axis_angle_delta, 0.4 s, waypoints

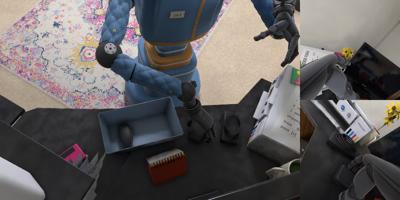R 646 -82 30, 12 -12 -99, 72 70 0, 72, tips 17 3 124, 28 91 125, 6 91 125, -17 91 121. L 544 145 358, 43 -84 -32, -88 -47 6, 96, tips 17 13 122, 29 -106 124, 6 -107 125, -18 -107 121. Camera 955 -404 1009, -44 15 -88, 26 96 3

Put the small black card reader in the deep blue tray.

right position: 0.2 -0.1 -1.0; rotation: 0.06 -0.40 -0.92 1.0; gripper: 7.2; thumb: 0.0 -0.1 0.0; index: 0.0 0.0 0.0; middle: 0.0 0.0 0.0; ring: 0.0 0.0 0.0
left position: 0.1 0.1 0.0; rotation: 0.97 -0.07 -0.24 0.1
